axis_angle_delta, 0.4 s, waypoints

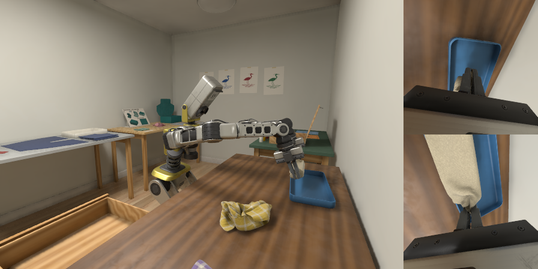R 655 -168 884, 39 -1 -92, 92 -2 39, 5. L 657 46 885, 40 -1 -92, 92 -1 40, 4. Base. Camera 669 -1086 1203, -45 88 -17, 89 46 0

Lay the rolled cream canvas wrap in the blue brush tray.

right position: 3.4 -0.4 -1.2; rotation: -0.35 -0.57 0.74 4.8; gripper: 0.4
left position: 2.0 -0.4 -1.2; rotation: -0.35 -0.52 0.78 4.5; gripper: 0.4
